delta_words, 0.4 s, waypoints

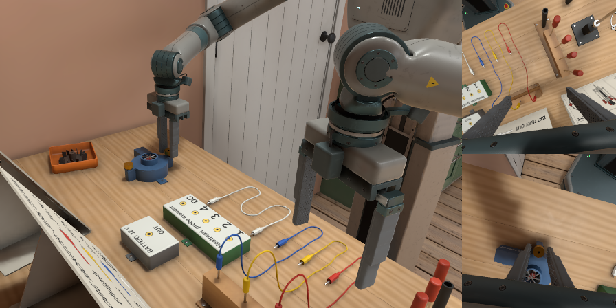R -156 543 1050, 0 100 0, 75 0 -67, 36. L 158 360 435, 0 100 0, 45 0 -89, 128. Base. Camera 1396, 2 46 89, 100 -5 0

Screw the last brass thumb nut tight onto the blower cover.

R right 0 ccw 63 L right 0 B500500500
